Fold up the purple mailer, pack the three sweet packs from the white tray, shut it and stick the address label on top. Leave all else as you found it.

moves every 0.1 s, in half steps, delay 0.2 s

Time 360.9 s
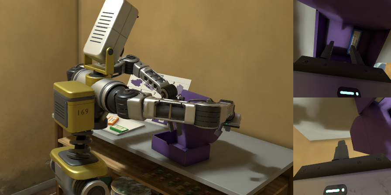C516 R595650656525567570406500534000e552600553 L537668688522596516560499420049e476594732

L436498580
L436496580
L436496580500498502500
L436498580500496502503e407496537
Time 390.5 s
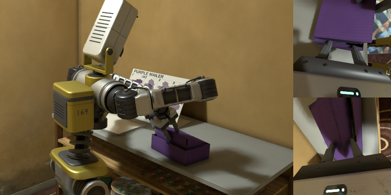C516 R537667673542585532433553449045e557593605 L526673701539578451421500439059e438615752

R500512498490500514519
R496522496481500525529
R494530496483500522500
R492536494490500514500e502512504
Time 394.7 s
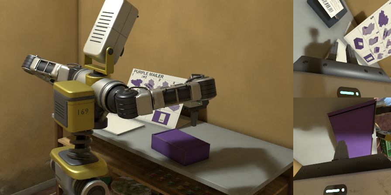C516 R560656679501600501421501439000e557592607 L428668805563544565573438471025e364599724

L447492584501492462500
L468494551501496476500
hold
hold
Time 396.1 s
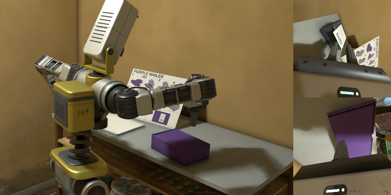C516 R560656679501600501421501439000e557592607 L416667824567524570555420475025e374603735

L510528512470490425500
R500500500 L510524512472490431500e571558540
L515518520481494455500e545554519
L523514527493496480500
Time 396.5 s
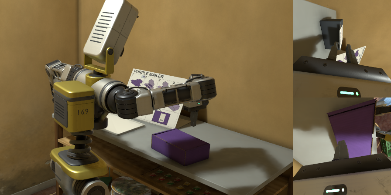C516 R560656679501600501421501439000e557592607 L418671827570503572509400496025e388612744

L527504529498498494500
L525500525500498500475
L514500514
L504500504500500500500
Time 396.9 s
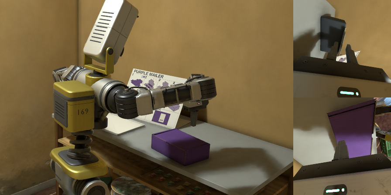C516 R560656679501600501421501439000e557592607 L423673833569499573500400500010e393619746

hold
L500496502
L498470500
L498446498
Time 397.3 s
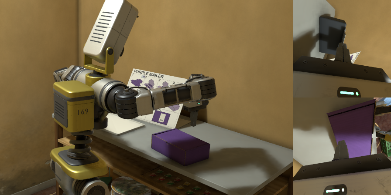C516 R560656679501600501421501439000e557592607 L423673833569499573500400500000e393619746

L496458496
hold
hold
hold
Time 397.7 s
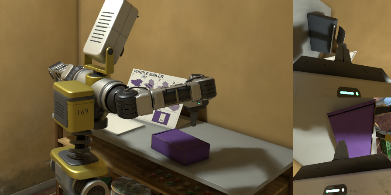C516 R559656679501600501421501439000e557592607 L423665833568500573500400500000e388612744

L525498465500502500500
L552496428500504500500
L563492412
L565494412500504500500
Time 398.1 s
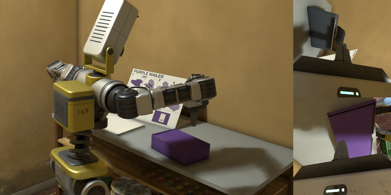C516 R560656679501600501421501439000e557592607 L429665825569500572500400500000e383608742

L565496414500504500500
L565496414500504500500
L563496414500506500500e486494492
L563496414e492502494
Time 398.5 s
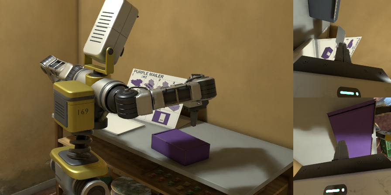C516 R560656679501600501421501439000e557592607 L443664806571500571500400500000e378603739

L563496414502504498500e500506502
L563498414500504500500
L563498414500504500500
L565498414500506500500
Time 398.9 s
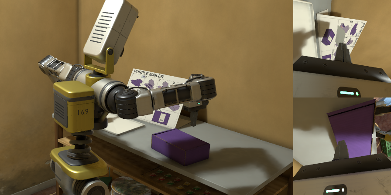C516 R560656679501600501421501439000e557592607 L457663786573500569500400500000e378604738

L565498416
L563498416500504500500
L563498414500504500500
L563498414500504500500
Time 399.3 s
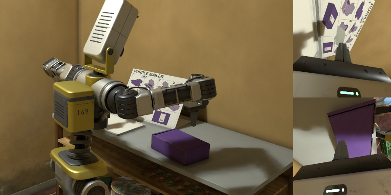C516 R560656679501600501421501439000e557592607 L471663767575500566500400500000e384608742

L563498414e565544528
L563498414500502500500e577550526
L565498414500504500500e585556519
L563500414e592558513
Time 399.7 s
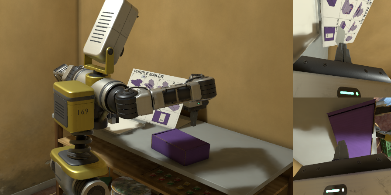C516 R560656679501600501421501439000e557592607 L485662748576500565500400500000e398619748

L563498416500502500500
L563498414500504502500
L563500414
L563500414498502500500
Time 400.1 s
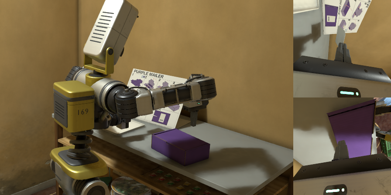C516 R560656679501600501421501439000e557592607 L499662729578501563501400500000e419632749

L563500414498504500500e573574452
L563498414e552582438
L563498414500502502500e542584425
L563500414500502502500e546572419
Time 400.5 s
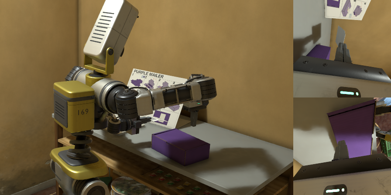C516 R560656679501600501421501439000e557592607 L513662709579501562501400501000e436649738

L561502414498504500500e547562417
L561500416498504500500e552546420
L558502420e558528424
L558504422e560514428
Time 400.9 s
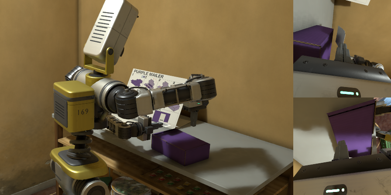C516 R560656679501600501421501439000e557592607 L527662690579503561502400502000e447663720

L556506426500502500500
L550510431498502502500
L532522449492502512500
L515530468483502522500
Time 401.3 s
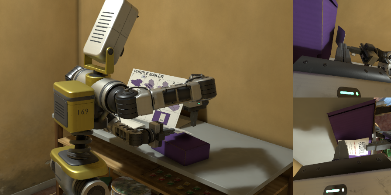C516 R560656679501600501421501439000e557592607 L539663674580504560503400502000e459666703

L502526486479502527500
L496518494477500529500
L494514496477500531500
L494512496479502529500e506500492
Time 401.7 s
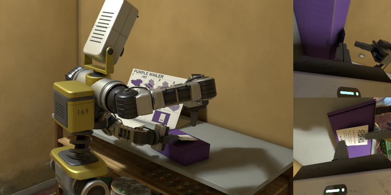C516 R560656679501600501421501439000e557592607 L541669669577527558522404517000e460667697

L496508498487500518500e506498498
L498502498496500506500
hold
hold
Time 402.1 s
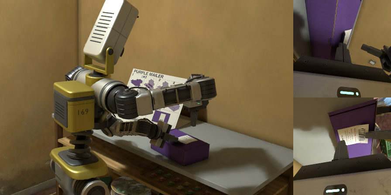C516 R560656679501600501421501439000e557592607 L540670669572544554535410526000e461667696

R494530506500502500500
R488558510
R486566512500502500500
R488560510
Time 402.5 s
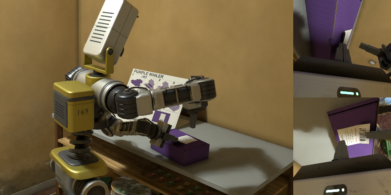C516 R558663680501600501420501440000e557595609 L540670669572544554535410526000e461667696

R492550506e498518514
R498538502 L500500500500500500510
R500520500 L500498500500500500507
L502498502
